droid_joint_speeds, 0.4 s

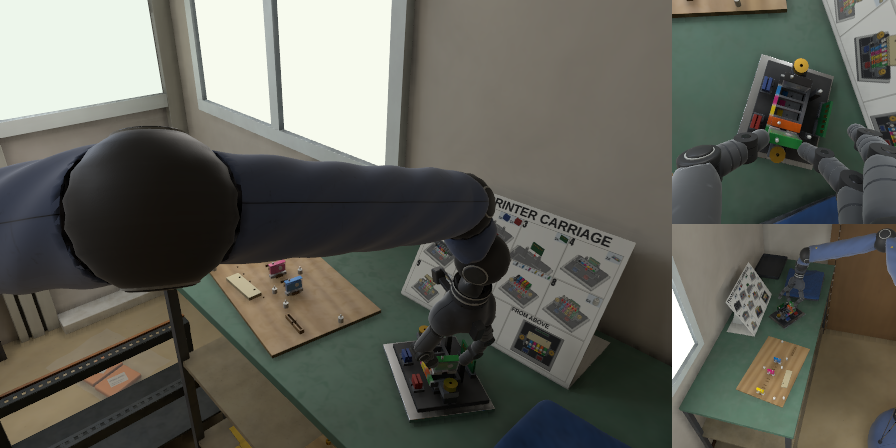R joints 67 145 -100 82 -52 32 132, -164 -1050 103, 28 -10 -95, -11 -99 8, 67, tips 0 -30 176, 15 90 178, -15 29 180. Torso joints 626. Base. Camera -692 -567 736, 79 -39 -47, -45 -89 -1

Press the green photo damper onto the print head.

[0.07, 0.02, -0.03, -0.02, 0.03, 0.03, -0.01, 0.66, 0.000, 0.000, 0.000, 0.000, 0.000, 0.000, 0.000, 0.000, 0.000, 0.000, 0.000, 0.000, 0.000]
